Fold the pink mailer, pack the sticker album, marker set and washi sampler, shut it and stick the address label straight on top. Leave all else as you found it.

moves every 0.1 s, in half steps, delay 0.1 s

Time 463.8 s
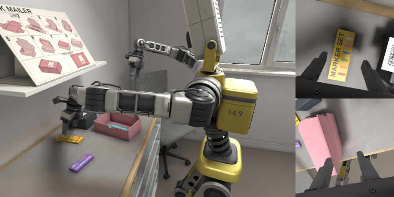C522 R481573505485594469541534585049e557539539 L402620440467594508524500597070e463552379

L500500502
L502500500500500500500
L500504500
L502524500
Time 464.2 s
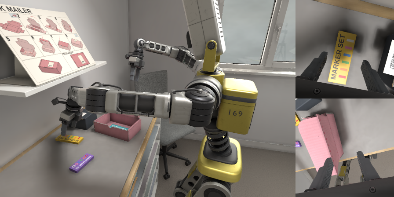C522 R481573505485594469541534585049e557539539 L402620440467594508524500597070e463553379

L504544497
L502548498
L500538500
L500524500500502500500
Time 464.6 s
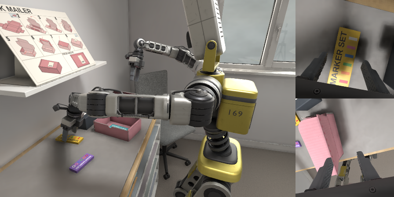C522 R481573505485594469541534585049e557539539 L403629440467594508524500597070e463557380

L500512498500502500473
L500506498
L500502500
hold
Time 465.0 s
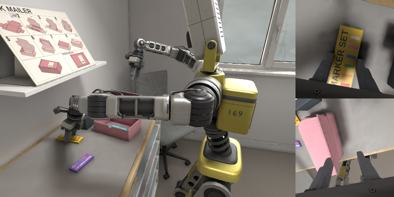C522 R481573505485594469541534585049e557539539 L403631440467594508525500597046e463558380

L500498500
L500478500500500500496
L506452499
L536432499500502500500
L570426498500506500500
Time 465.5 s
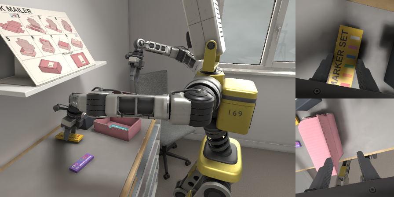C522 R481573505485594469541534585049e557539539 L404624440467594508525500597045e462552376

L589428497500510500500e502438445
L595436500500510498500e506442459
L602456509500508498500
L608478520500508498500
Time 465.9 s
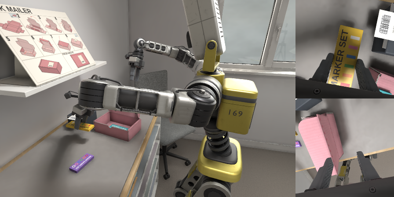C522 R481573505485594469541534585049e557539539 L424609440467594511531500595045e463540366

L608492533500510498500
L602498548500510500500
L589508568500508500500
L574514580500508498500
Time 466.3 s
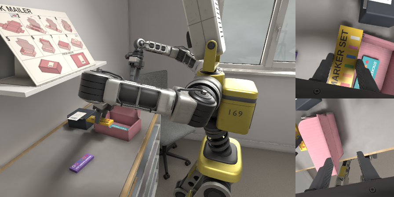C522 R481573505485594469541534585049e557539539 L447607448468594513538500593045e464538374

L561520570500510498500e509504572
L550520549500508500500
L528510524502506500500
L509502507502502500500
